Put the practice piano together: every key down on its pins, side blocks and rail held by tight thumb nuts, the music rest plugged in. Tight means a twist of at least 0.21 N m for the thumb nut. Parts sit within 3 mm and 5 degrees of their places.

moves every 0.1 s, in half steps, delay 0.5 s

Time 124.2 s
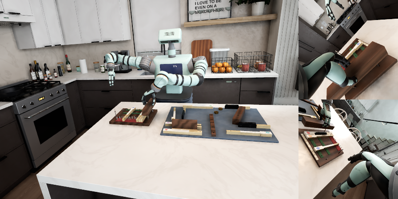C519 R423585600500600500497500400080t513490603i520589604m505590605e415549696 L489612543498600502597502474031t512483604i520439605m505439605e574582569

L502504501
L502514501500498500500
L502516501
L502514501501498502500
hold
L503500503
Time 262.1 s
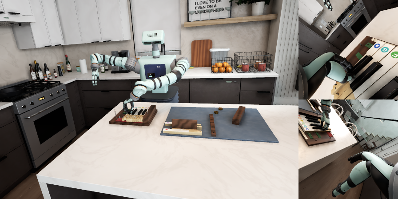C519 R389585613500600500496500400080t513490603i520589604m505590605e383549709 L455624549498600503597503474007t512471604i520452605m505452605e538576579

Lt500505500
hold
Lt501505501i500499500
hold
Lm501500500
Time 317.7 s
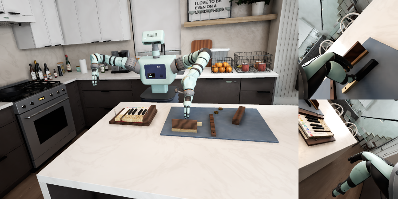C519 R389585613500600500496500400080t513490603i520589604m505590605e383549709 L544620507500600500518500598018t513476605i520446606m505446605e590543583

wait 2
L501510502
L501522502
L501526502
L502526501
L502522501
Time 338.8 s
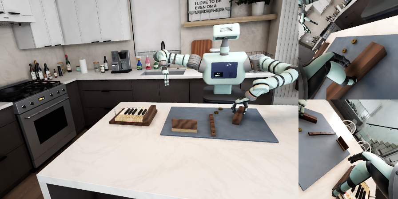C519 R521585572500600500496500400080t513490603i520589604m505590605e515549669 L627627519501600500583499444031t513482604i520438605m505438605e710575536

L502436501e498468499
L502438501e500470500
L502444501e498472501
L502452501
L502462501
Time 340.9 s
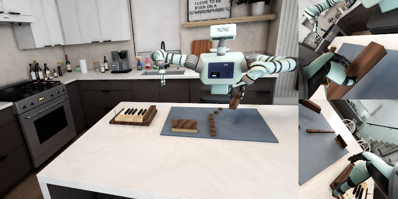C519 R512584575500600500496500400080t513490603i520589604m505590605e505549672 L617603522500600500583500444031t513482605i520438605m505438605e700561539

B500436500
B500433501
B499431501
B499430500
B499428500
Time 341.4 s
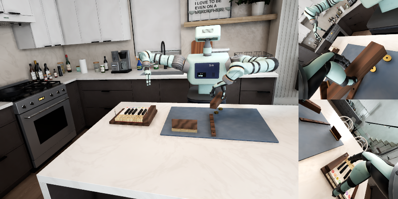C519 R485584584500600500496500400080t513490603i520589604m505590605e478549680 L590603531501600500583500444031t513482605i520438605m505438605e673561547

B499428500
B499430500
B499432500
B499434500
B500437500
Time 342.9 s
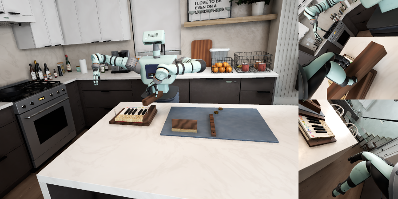C519 R387585614500600500496500400080t513490603i520589604m505590605e381549710 L493602562501600500583499444031t513482605i520438605m505438605e577561578

hold
hold
hold
hold
hold
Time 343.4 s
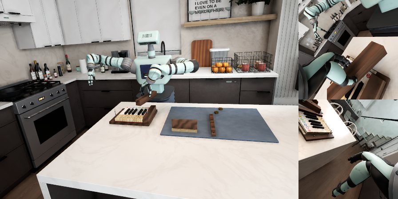C519 R380585616500600500496500400080t513490603i520589604m505590605e373549712 L486603564501600500583499444031t513482605i520438605m505438605e569561580

Lt500485496m501508497
hold
hold
L490490501500498500500
L473486500500494500500
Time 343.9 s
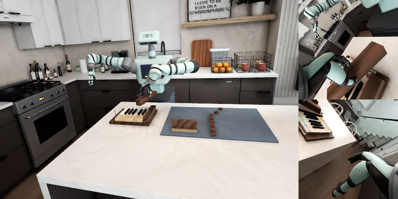C519 R380585616500600500496500400080t513490603i520589604m505590605e374549713 L486603564501600500583499444031t513482605i520438605m505438605e569561580

L453488497498492501500
L436492496498490501500
L420496497499486502500
L409496496499482502500
L404496493499482502500t502484497
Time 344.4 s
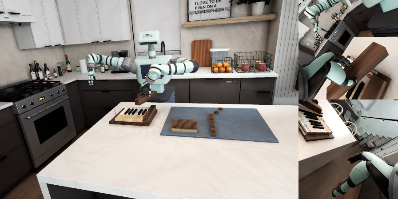C519 R380585616500600500496500400080t513490603i520589604m505590605e374549713 L483601563501600500584499446031t512483604i520439605m506439605e566560579

L402496494496482501500e408494513
L405496495496482501500e403494518
L411494495497482503500e407498523
L424500496497484503500e416502527
L441504497497488503500
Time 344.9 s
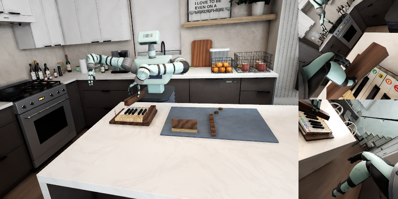C519 R380585616500600500496500400080t513490603i520589604m505590605e374549712 L461601561501600500591500458031t512483604i520439605m507439605e547560579

L462510499497492503500
L481514499t503483496i498508499
L494510500
hold
hold
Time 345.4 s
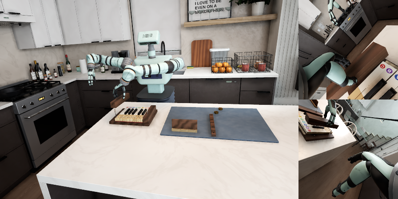C519 R380585616500600500496500400080t513490603i520589604m505590605e374549712 L438602559500600499596499471031t512483605i520439605m507439605e523560585

hold
L504500499502496499500
L503506497504492499500
L504504499
hold
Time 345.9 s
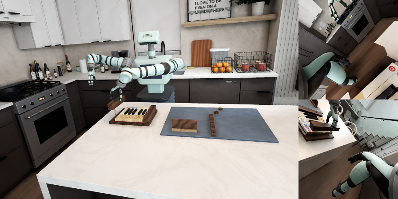C519 R380585616500600500496500400080t513490603i520589604m505590605e374549712 L434605559500600498596500473031t513483605i519439606m506439605e520562587

hold
hold
hold
L504498505500504500500
L504498505500506500500
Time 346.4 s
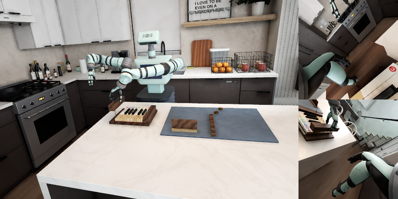C519 R380585616500600500496500400080t513490603i520589604m505590605e374549712 L434606558500600500597500476031t513483605i519439606m506439605e520562587

L504498505500504500500t500484496i500508498m499507498
hold
L505498503
L505500503
L503502503
L503502503
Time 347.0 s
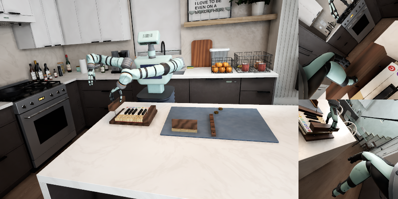C519 R380585616500600500496500400080t513490603i520589604m505590605e374549712 L434607559500600500596500474031t513483605i519439606m506439605e519563587

L505502503
L505502503
hold
hold
hold
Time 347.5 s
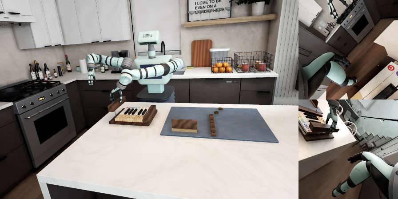C519 R380585616500600500496500400080t513490603i520589604m505590605e374549712 L434608559500600500596500473031t512482605i520439605m506439605e519564587

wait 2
L502500501502498499500
L502504501
L502506501502498501500
L503504503
L505504503
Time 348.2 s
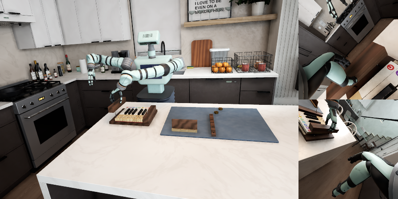C519 R380585616500600500496500400080t513490603i520589604m505590605e374549712 L435609559500600500596500473031t512482605i520439605m506439605e519564587

L505504503
hold
hold
Lt502484496
hold
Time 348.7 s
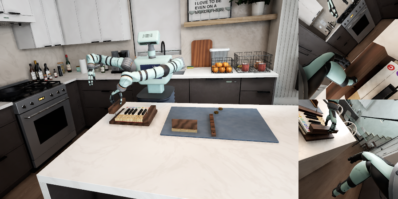C519 R380585616500600500496500400080t513490603i520589604m505590605e374549712 L434611559500600502597500475031t512482605i520439605m506439605e519566587

hold
L505504503
L504512501502500499500
L504516501
L502514501502502501500
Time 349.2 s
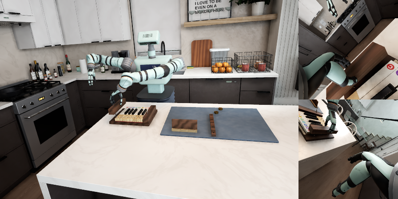C519 R380585616500600500496500400080t513490603i520589604m505590605e374549712 L434612559500600502597500475031t513482605i520439605m506439605e519566587

hold
L503498503500500500500
hold
hold
hold
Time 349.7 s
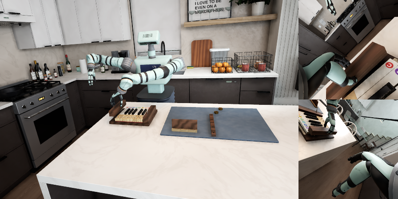C519 R380585616500600500496500400080t513490603i520589604m505590605e374549712 L434616558500600504597501474031t513482605i520439605m506439605e517569588

L505500503
L506506505500502500500
L505510503
L505514503
L505510503
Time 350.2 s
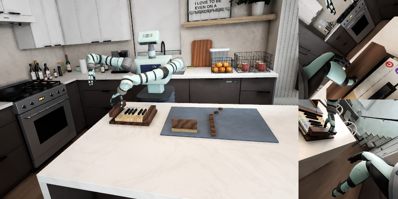C519 R380585616500600500496500400080t513490603i520589604m505590605e374549712 L434616558500600504597501474031t513482605i520439605m506439605e517569588

L506504505499500502500
L504506505
L503508503
L503504503
hold
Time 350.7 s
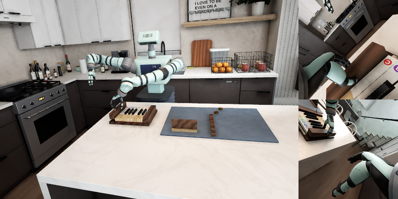C519 R380585616500600500496500400080t513490603i520589604m505590605e374549712 L435620558501600504596500473031t513482605i520439605m506439605e516571589

hold
hold
hold
L505500503
L505506503
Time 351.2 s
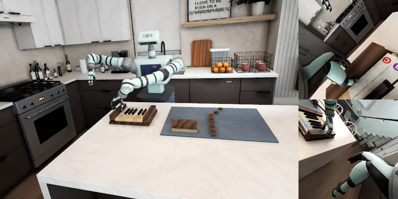C519 R380585616500600500496500400080t513490603i520589604m505590605e374549712 L435622559500600503596501473031t513482605i520439605m506439605e517573589

hold
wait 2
L503496503t501492498i499504499m500504499
Lt499500500i500501500m500501500
Lt500501500i500499500m500499500
Lt500501500i500498500m500498500
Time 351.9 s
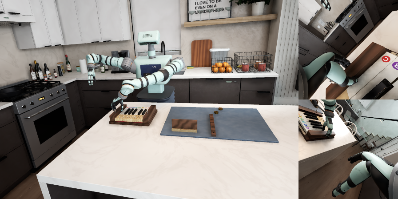C519 R380585616500600500496500400080t513490603i520589604m505590605e374549712 L435624558500600503596501473031t513482605i520439605m506439605e517573589

Lt500501500i500497500m500497500
Lt500502500i500497500m500497500
Lt500505500i500496500m500496500
Lt500504500
Lt500502500
hold
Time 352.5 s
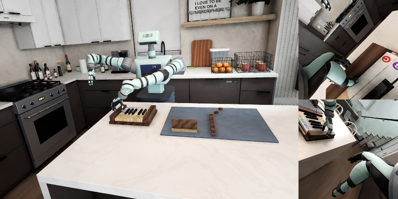C519 R380585616500600500496500400080t513490603i520589604m505590605e374549712 L435624558500600503596501473036t513485605i520437605m506437605e517573589

Lm499500500
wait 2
L505478503t500495500i500505500m500505500
L506456500
L518438497500492500500t500495500i500505500m500505500e523460485
L533432492500482500500t500499500i500501500m500501500e550450473
L559444480500466500500t500495499i500503499m500502499
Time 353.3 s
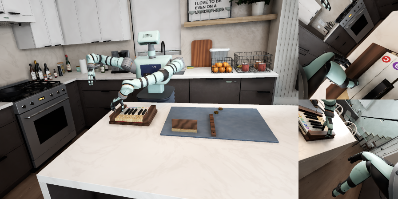C519 R380585616500600500496500400080t513490603i520589604m505590605e374549712 L435624559500600503596501473043t513489605i520433605m505433605e517573589

L581464472502452499500t500498500i500502500m500502500
L593480468502446499500t500496500i500502500
L592490466502444501500t501492499i500504500m500504500e593450489
L590496467502444499500t500498500i500501500m500501500e577446500
L588496468502444499500t500502500i500499500e567446507
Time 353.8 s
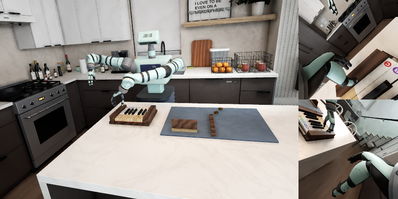C519 R380585616500600500496500400080t513490603i520589604m505590605e374549712 L439611557499600503599501483034t513484605i520438605m505438605e529563583

L588496468502444499500i500498500
L590498467502444499500
L592496466501446498500m500499500
L590496467501446498500
L588496468499444498500
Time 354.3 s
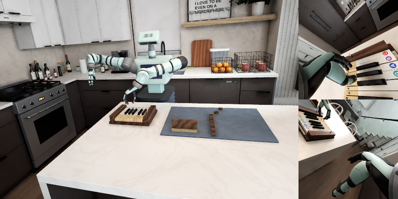C519 R380585616500600500496500400080t513490603i520589604m505590605e374550713 L463607547498600503594501534024t513477604i520442605m505441605e555548580

L590498467499442498500
L590498467501444498500e521476515
L588498466501444498500
L588496466501444498500
L590498465501444498500
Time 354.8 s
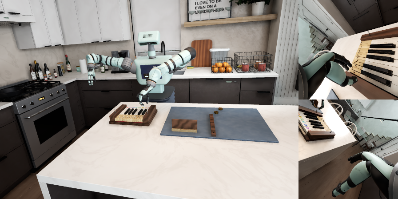C519 R380585616500600500496500400080t513490603i520589604m505590605e374550712 L487607537497600503564500577029t513481604i520440605m505440605e568537585

L590496465499444498500
L590496467499444496500
L588498468501444496500e508510498
L588498466501442498500
L590498465501442498500e504518493
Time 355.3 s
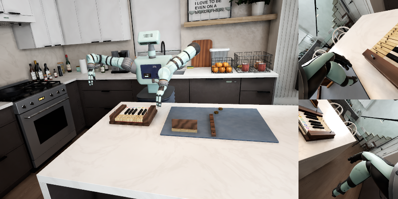C519 R380585616500600500496500400080t513490603i520589604m505590605e374549712 L511608528496600502516499599029t513481604i520440605m505440605e574532589

L590496465501444496500e502520491
L588498466501444496500e493520490
L588498466499444498500
L586500466499444498500
L588504466501444498500e481542478
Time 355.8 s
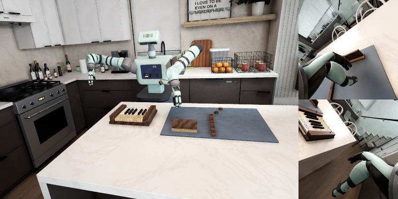C519 R380585616500600500496500400080t513490603i520589604m505590605e374549712 L536607518497600500463498593029t513481604i520440605m505440605e578534589

L587516468501444498500
L585530469501446496500
L568544476501456496500
L547554482499468498500
L525552493500484500500
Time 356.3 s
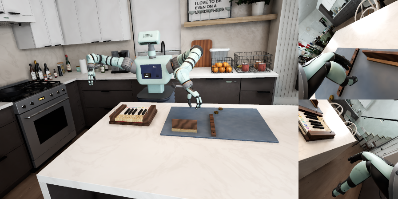C519 R380585616500600500496500400080t513490603i520589604m505590605e374549712 L560608508498600500421499562029t513481604i520440605m505440605e576541586

L506542500500496500500
L499524504
hold
hold
hold
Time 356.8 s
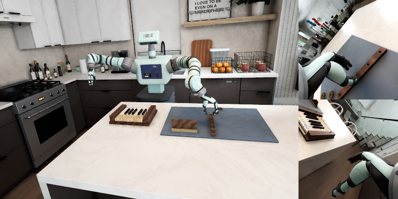C519 R380585616500600500496500400080t513490603i520589604m505590605e374549713 L578619501500600500403500525029t513481604i520440605m505440605e567559580

hold
hold
hold
L499498504
hold
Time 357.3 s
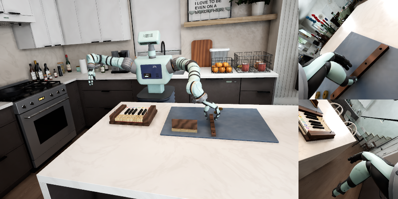C519 R380585616500600500496500400080t513490603i520589604m505590605e374549713 L578623501500600500403500525029t513481604i520440605m505440605e567561579

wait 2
L506508507500498500500
L513518509
L512524507
L508526506
L504524505
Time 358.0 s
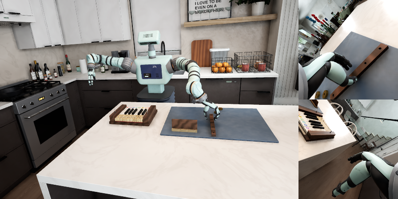C519 R380585616500600500496500400080t513490603i520589604m505590605e374549713 L578623501500600500403500525029t513481604i520440605m505440605e566561579

L501518504
L501510504
hold
hold
hold
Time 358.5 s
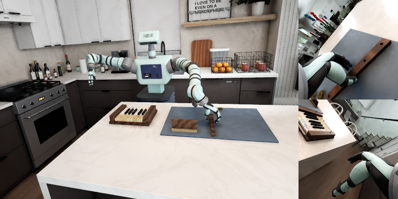C519 R380585616500600500496500400080t513490603i520589604m505590605e374549713 L580630502500600500403500524029t513481604i520440605m505440605e567564579

Lt500495500i500504500m500504500
hold
Li500504500m500504500
Lt500496500i500504500m500504500
Lt500496500i500504500m500504500
Lt500501500i500501500m500499500
Lt500496499m500501500
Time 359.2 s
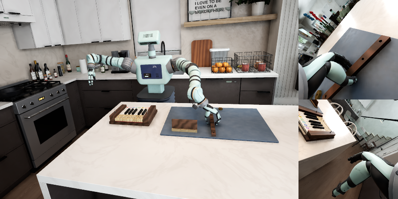C519 R380585616500600500496500400080t513490603i520589604m505590605e374549713 L580632502500600500403500524026t513479604i520441605m505441605e567566579

Lt500492498i500503499m500503499
Lt501489497i499504499m500505498
hold
Lt501490497i499506498m500506498
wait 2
L501486502i500505499
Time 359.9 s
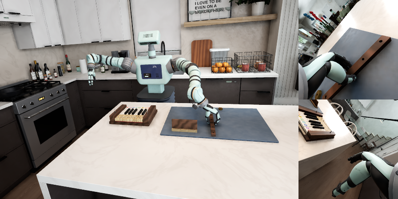C519 R380585616500600500496500400080t513490603i520589604m505590605e374549713 L580632502500600500403500524019t513476604i520445605m505444605e567566579

L501476502
L501466504
L501460504
L501460504
L501470504
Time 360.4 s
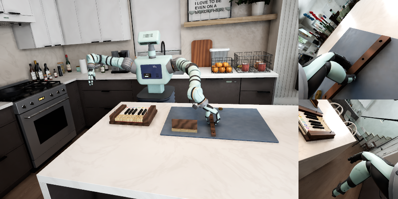C519 R380585616500600500496500400080t513490603i520589604m505590605e374549713 L580632502500600500403500524018t513476604i520445605m506445605e567565579

L503480503
hold
hold
hold
L495482506
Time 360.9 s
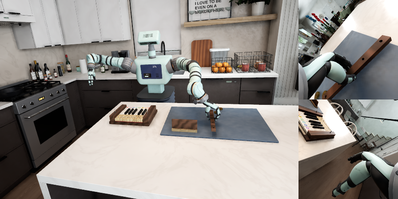C519 R380585616500600500496500400080t513490603i520589604m505590605e374549713 L580623502500600500403500524018t513475604i520445605m506445605e569560580

L488464508500504500500
L474454512500510500500e505458509
L457452517500516500500e506450513
L436456523500524500500e506446513
L421462528501530502500e501452512
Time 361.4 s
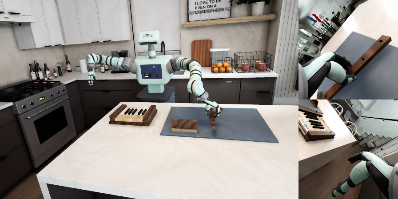C519 R380585616500600500496500400080t513490603i520589604m505590605e374549713 L580621502500600500403500524018t513475604i520445605m506445605e569558580

L411474531502534501500e497462511
L405482530502536499500e490470509
L403490531500538500500e485476505
L405496532501538502500
L405498532502536501500
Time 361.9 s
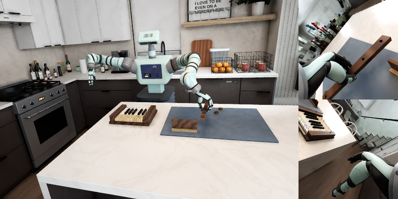C519 R380585616500600500496500400080t513490603i520589604m505590605e374550712 L565610506500600500409501542018t513475604i520445605m506445605e572544583

L403498533502536501500
L405496532501538502500
L405496532501538502500
L405498532501536502500
L405498530501536502500
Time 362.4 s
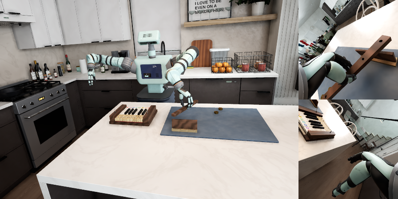C519 R380585616500600500496500400080t513490603i520589604m505590605e374549713 L539608515501600500429500571018t513475604i520445605m506445605e568538585

L405496530502538501500
L405496532502538501500
L407498532501536502500e456504499
L407498532499536502500
L405496530501536502500
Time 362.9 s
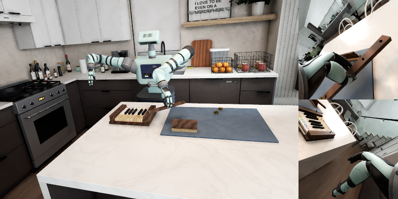C519 R380585616500600500496500400080t513490603i520589604m505590605e374549713 L512608523501600500458500591018t513475604i520445605m506445605e560537584

L405494530500538500500
L409496531501536502500
L417498529501534502500
L428498525501530502500
L441498520499524502500
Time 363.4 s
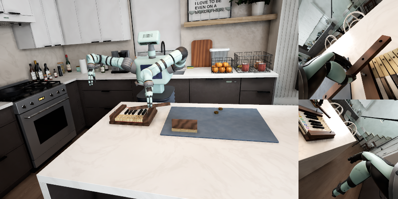C519 R380585616500600500496500400080t513490603i520589604m505590605e374550712 L485608531501600501492499600018t513475604i520445605m506445605e548539584

L460504514499516502500
L478510509501510502500t502490497i499506498
L491508505
hold
hold
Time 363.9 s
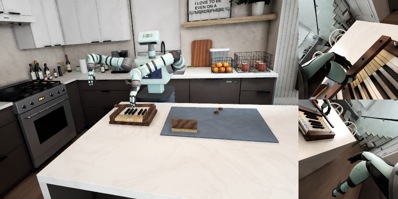C519 R380585616500600500496500400080t513490603i520589604m505590605e374549712 L462608538501600501522498598018t513475604i520445605m506445605e536543584

hold
hold
hold
L504496501
hold
hold
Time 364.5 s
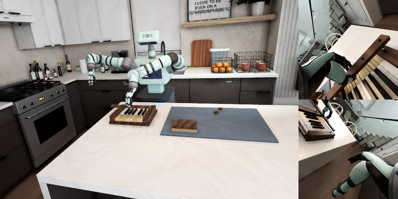C519 R380585616500600500496500400080t513490603i520589604m505590605e374549712 L459610539501600502526498597018t514476604i520446605m506446605e534546584

hold
L502496501497502497500
L502498501496504495500
L501500502496504495500
L500500500496504495500
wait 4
